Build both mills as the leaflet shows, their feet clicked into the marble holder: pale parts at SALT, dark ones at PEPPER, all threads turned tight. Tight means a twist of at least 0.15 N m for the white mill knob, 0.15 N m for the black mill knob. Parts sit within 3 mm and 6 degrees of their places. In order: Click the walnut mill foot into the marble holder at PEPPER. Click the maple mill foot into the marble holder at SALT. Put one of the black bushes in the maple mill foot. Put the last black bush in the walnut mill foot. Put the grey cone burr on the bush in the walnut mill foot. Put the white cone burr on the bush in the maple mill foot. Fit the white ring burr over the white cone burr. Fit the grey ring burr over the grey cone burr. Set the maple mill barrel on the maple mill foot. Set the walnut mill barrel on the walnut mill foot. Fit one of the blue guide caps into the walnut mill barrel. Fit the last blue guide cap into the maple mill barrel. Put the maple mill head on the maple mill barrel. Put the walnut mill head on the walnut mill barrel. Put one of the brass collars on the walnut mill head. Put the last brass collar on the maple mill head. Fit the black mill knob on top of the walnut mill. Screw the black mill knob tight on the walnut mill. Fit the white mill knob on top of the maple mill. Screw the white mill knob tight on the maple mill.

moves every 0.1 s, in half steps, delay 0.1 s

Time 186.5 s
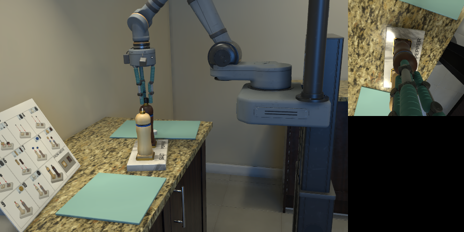C515 R469573576501600500573499569024e514466561

R501500502504612502500
R501500502503612501500
R501500502503610501500
R501500502503610501500
R501500502503610501500
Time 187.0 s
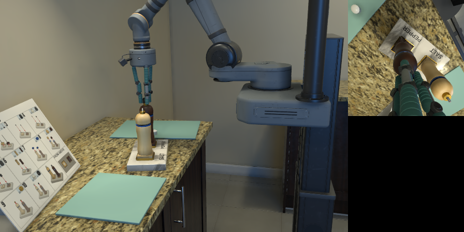C515 R469573576500600500596500472024e513466557

R501500502503610501500
R501500502503610501500
R501500502503610501500
R501500502503604501511
R500500500502566499500
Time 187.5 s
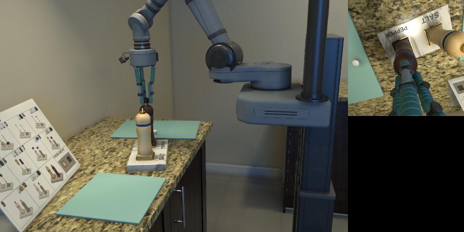C515 R469573576500600501525500403024e512466553

hold
R500500500500502500500
R500500500501492502500
R500500500500454500500
R499500498499412498500
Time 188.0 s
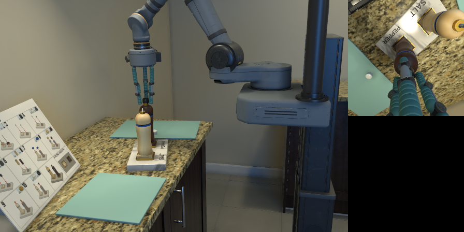C515 R469573576500600501498501400036e512467552

R500502500499392498500
R500502500499390498500
R500500500499390498500
R500498500499388498500
R500500500499388498500
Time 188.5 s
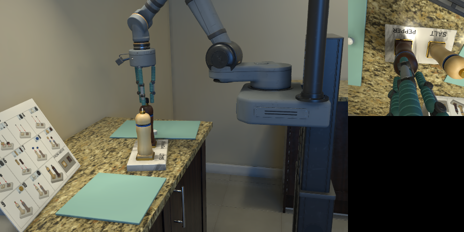C515 R469573576501600501579500439035e512466555

R500500500499390498500
R500500500499390498500
R500500500497390499500
R500500500497390499500
R501500502499390498500
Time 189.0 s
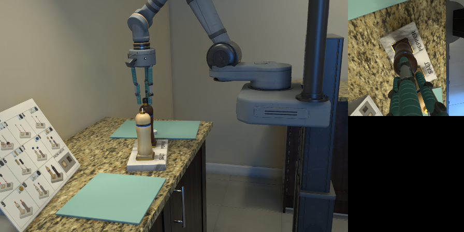C515 R469573576501600501592499538035e513465558

R500500500499390498500
R500500500499390498500
R500500500499390498500
R500500500499390498500
R498500501499392498500
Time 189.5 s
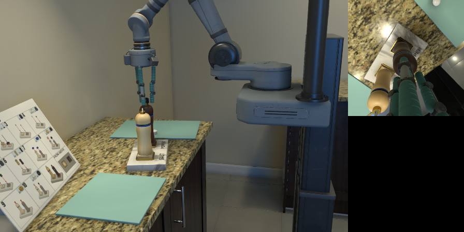C515 R469573576500600501514499599035e515465562

R500500500499390498500
R500500500499390498500
R500500500499390498500
R500500500499390498500
R500500500499390498500
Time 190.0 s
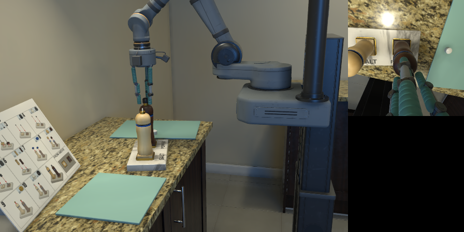C515 R469573576500600501422500563035e516466565

R500500500499390498500
R500500500499396498479
R500500500500430500500
R500500500500470500500
R500500500500492500500
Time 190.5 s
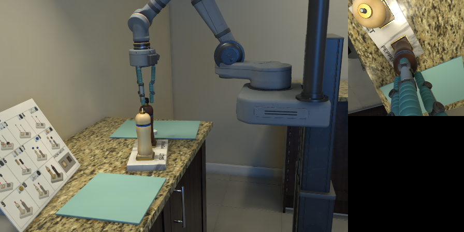C515 R469573576500600501403501477028e517466567

hold
hold
R500500500500546500500
R500500500500592500500
R500500500501610502500
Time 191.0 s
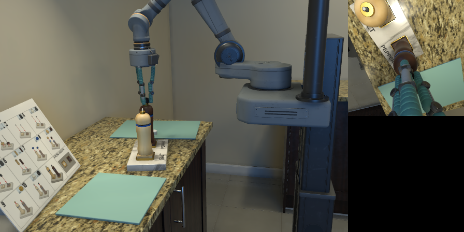C515 R469573576500600501401501486024e516466567

R500500500501610502500
R500500500501610502500
R500500500501612502500
R498500501501612502500
R498500501502610503500
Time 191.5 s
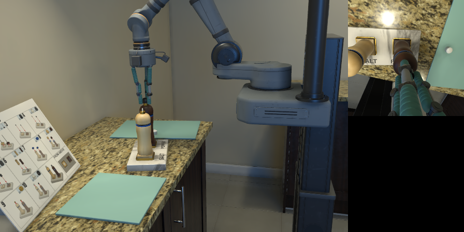C515 R469573576501600501437500578024e515466565

R498500501502610503500
R498500501502610503500
R498500501502610503500
R498500501502610503500
R498500501502610503500
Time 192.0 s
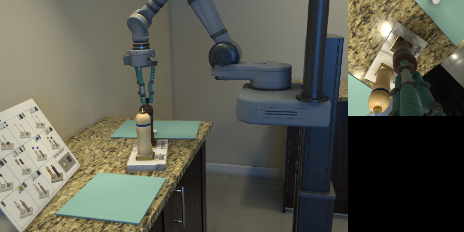C515 R469573576502600500535499594024e514466562

R498500501503610505500
R498500501505610504500
R498500501504610502500
R499500503504610502500
R501500502504610502500
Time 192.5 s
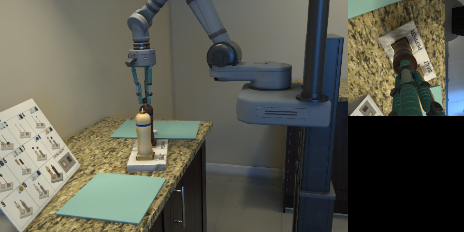C515 R469574576501600499599499517024e513466559

R501500502504612502500
R501500502506610501500
R501500502506610501500
R501500502504610500500
R501500502503610501500
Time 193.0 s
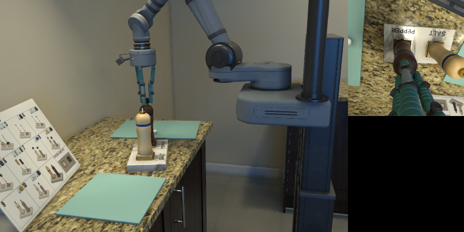C515 R469574576500600500565500424024e512466555

R501500502503604501511
R501500502502566499500
hold
R500500500502502499500
R499500498502492499500
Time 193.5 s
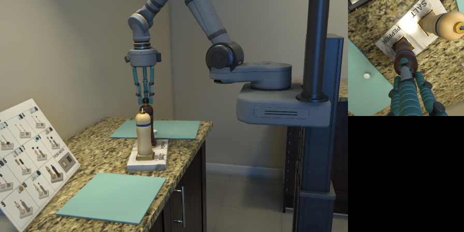C515 R469574576500600500500500400035e512467553

R499500498502454499500
R500500500500412500500
R501500502499392498500
R501500502499390498500
R500500500499390498500
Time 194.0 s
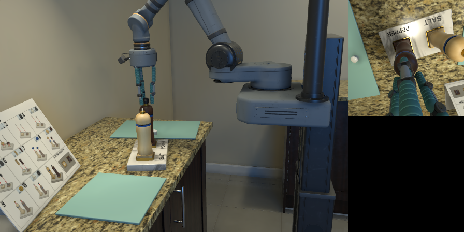C515 R469574576501600501552501414036e512466554

R499500498499390498500e506496520
R499500498499388498500
R501500502497390499500
R500500500497390499500
R499500498499390498500
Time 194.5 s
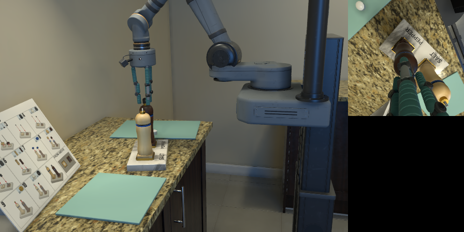C515 R469574576501600501600499501036e513465558

R500500500499390498500
R500500500499390498500
R500500500499390498500
R500500500499390498500
R500500500499390498500
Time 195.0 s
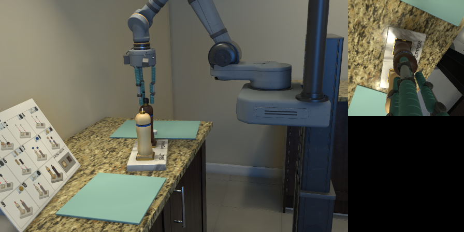C515 R469574576500600502550498587036e514465561

R500500500499390498500
R500500500499390498500
R500500500499390498500
R500500500499390498500
R500500500499396498479
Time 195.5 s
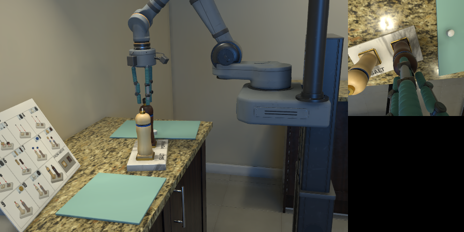C515 R469573576500600501451499587036e516466564

R500500500499432498500
R498500501500470500500
hold
R500500500500498500500
hold
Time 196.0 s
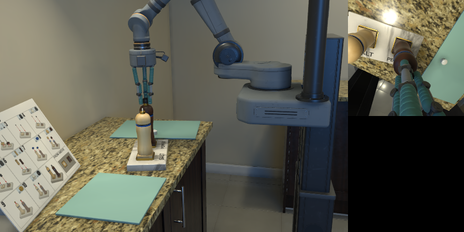C515 R469573576500600501413500550025e516466566

hold
R500500500500544500500
R501500502500586500500
R500500500500602500500
R500500500501602502500
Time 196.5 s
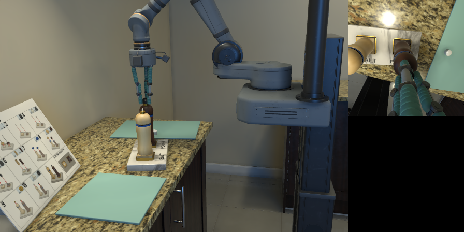C515 R469574576500600501433500574024e516466565

R500500500501602502500
R500500500501602502500
R500500500501604502500
R500500500501604502500
R500500500501602502500
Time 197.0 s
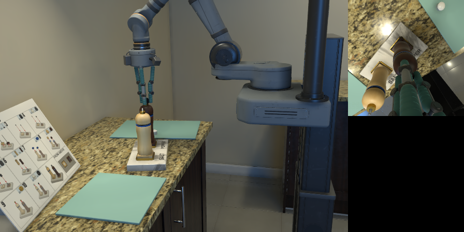C515 R469574576501600501522499597024e515465563

R500500500501602502500
R500500500501604502500
R500500500502602503500
R500500500502602503500
R500500500502604503500
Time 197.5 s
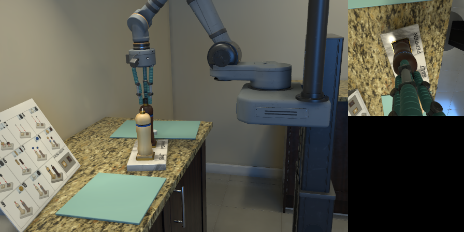C515 R469574576501600501593499537024e513466560

R500500500502604503500
R500500500502604503500
R500500500501604502500
R500500500501606502500
R500500500502606503500
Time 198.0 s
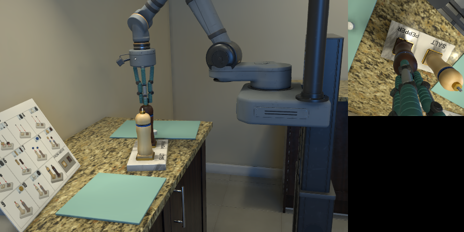C515 R469574576501600500584499446024e512466556

R500500500502600503500
R499500503501566502500
R499500503
hold
hold
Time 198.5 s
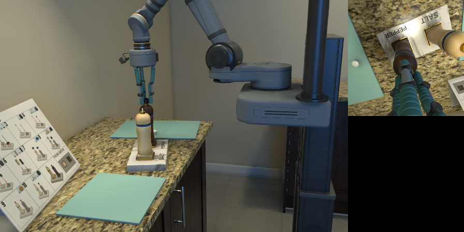C515 R469574576500600500534500406025e512466555

R501500502502502499512
hold
hold
hold
hold
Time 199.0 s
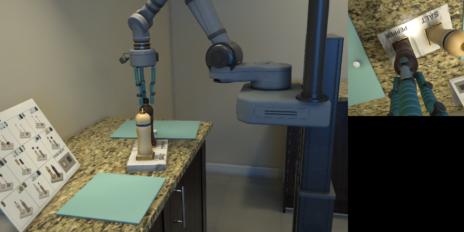C515 R469574576501600500532500405037e512466555

hold
R500484500500500500508
R500454500
R495448515500496500509
R490472540500488500500
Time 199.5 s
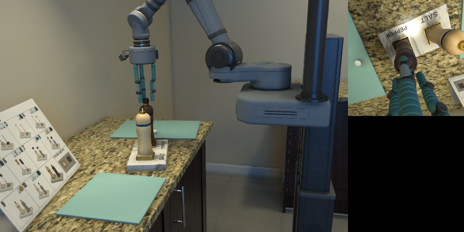C515 R469569576501600501532500405043e514465553

R484508565500480500500
R478540578499476498500
R482558580500476500500
R489566576499476503500
R498568572499472503500
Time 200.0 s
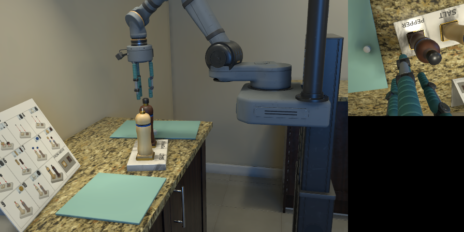C515 R465573592501600501548500413046e508470565

R506572569501468502500
R513576565501468502500
R518578562499468503500
R523578562499470503500
R523578562501470502500
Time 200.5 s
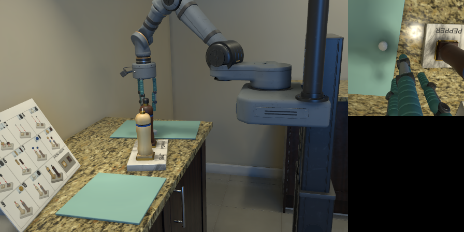C515 R467592610501600499571499430046e502481583

R518572555501472502500
R515564545501476502500
R511552529501484502500
R507536515
R502522503
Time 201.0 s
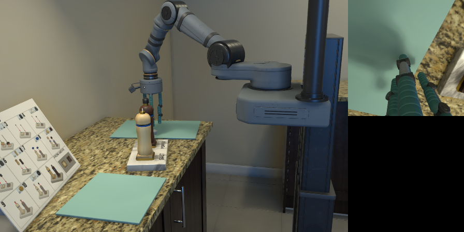C515 R471611623500600499585499448046e500493597

hold
R500502500500500500500
hold
R500500500
R500512500
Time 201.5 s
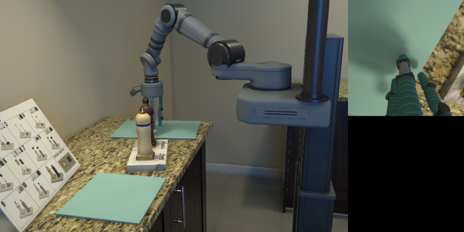C515 R472614624500600499586500448046e499495598

R499534498
R498544501
R500534500
R500520500500500500469
R500508500
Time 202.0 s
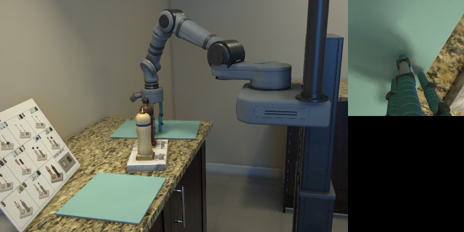C515 R471621624500600499586499448046e497500600

R500504500
hold
hold
hold
hold
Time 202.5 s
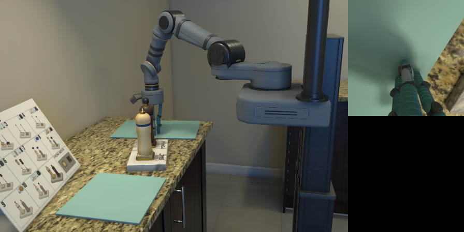C515 R472622624500600499586500448025e497501600

hold
R500468493
R500434486500498500500
R501418468500488500500
R503418448500476500500
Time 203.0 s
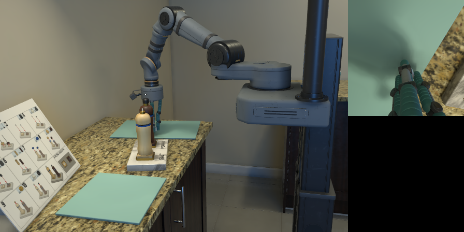C515 R471615623500600500586500449024e499495598

R502416437499472498500
R502414432498472497500
R502414432499472498500
R504412431499472498500
R504412431498472497500
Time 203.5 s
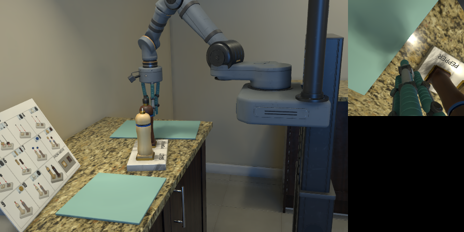C515 R472592607499600500596501471024e506477581

R504412431498472497500
R503414430499470498500
R503416430499470498500
R501424423498468497500
R497436417498466497500
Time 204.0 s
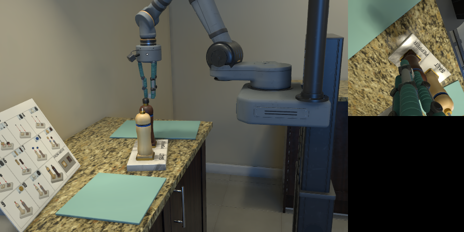C515 R473569588499600500600501497024e518464564

R492454406499466498500
R487470394497466499500
R485488391499464498500
R485502394499464498500
R487510404498466501500
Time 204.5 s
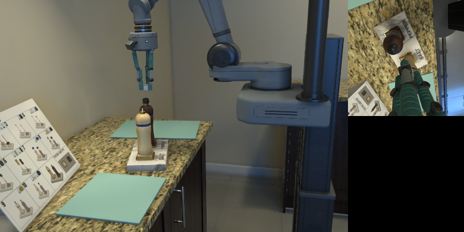C515 R471558562500600500596500529024e523461549

R489512419498470501500
R494518449
R496524479498494501500
R498516497
hold
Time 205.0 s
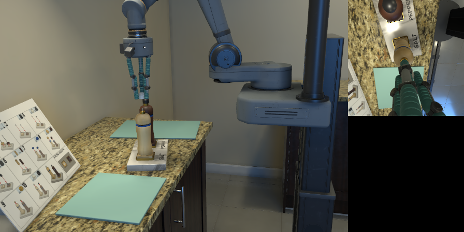C515 R469562545500600500587500549024e521461542

hold
hold
R500520500502500499500
R500538500
R500540500502500499500
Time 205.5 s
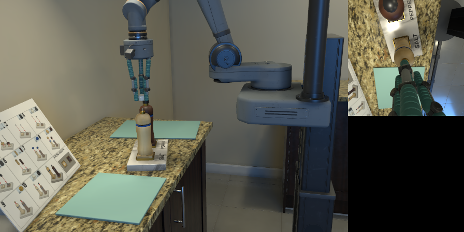C515 R469564545500600500587500549024e520462542

R500530500
R500522500
R500518500
R500510500
hold
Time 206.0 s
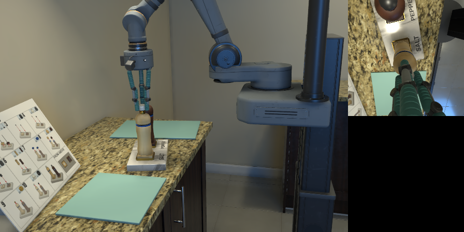C515 R469572545501600500587499549024e515463542

hold
R500504500500546500500
R500504500501592502500
R500504500501610502500
R500504500501612502500
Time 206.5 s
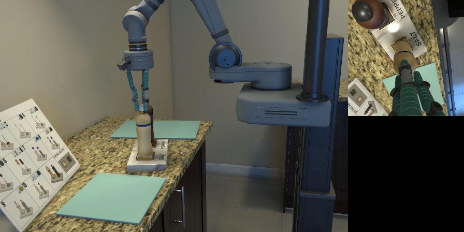C515 R469572545501600500600499508024e515463540

R501504502501612502500
R501504502503612501500
R500504500503612501500
R501504502503612501500
R501504502503612501500
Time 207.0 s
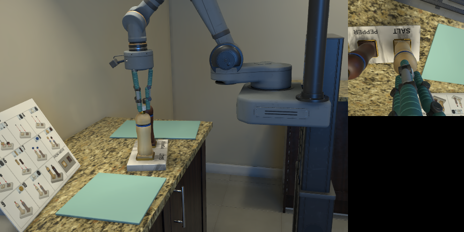C515 R469572545501600499557499418024e515464537

R501504502503606501511
R501504502503566501500
R499504503503524501500
hold
R500500500502492499500
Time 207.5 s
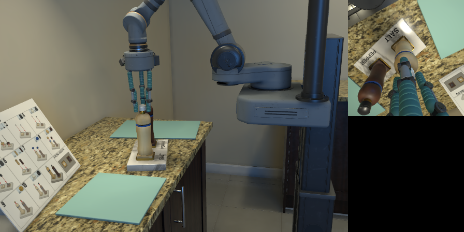C515 R469573545500600500500500400035e515464535

R501500497500454500500
R499500498500412500500
R498500501500394500500
R499500503499390498500
R501500502499390498500e501496523
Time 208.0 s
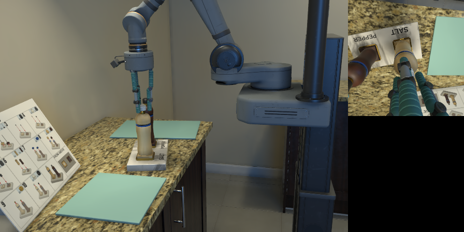C515 R468573545500600501560500420035e515464536

R500500500499390498500
R500500500497390499500
R500500500497390499500
R500500500500390500500
R500500500500390500500
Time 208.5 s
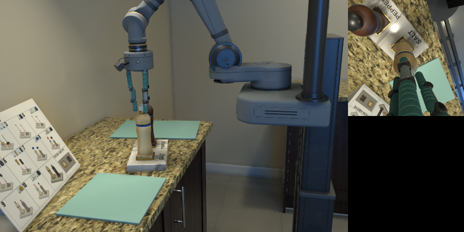C515 R468573545501600501599499511035e515463541

R500500500499390498500
R500500500499390498500
R500500500499390498500
R500500500499390498500
R500500500497390499500
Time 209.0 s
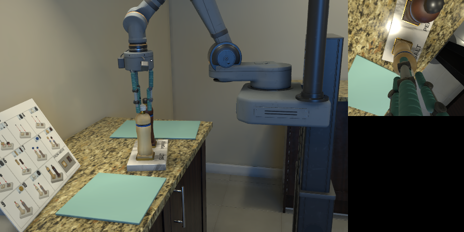C515 R469573545501600501541499591035e515463544

R500500500497390499500
R500500500499390498500
R500500500499390498500
R500500500499390498500
R500500500499390498500
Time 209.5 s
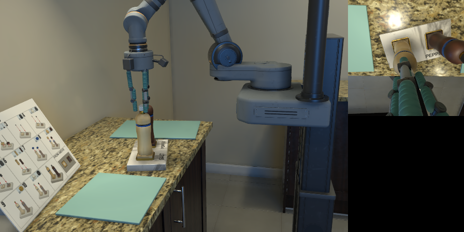C515 R469573545501600500442500581035e516464548

R500500500499390498500
R500500500500390500500
R500500500500390500500
R500500500499390498500
R500500500499390498500
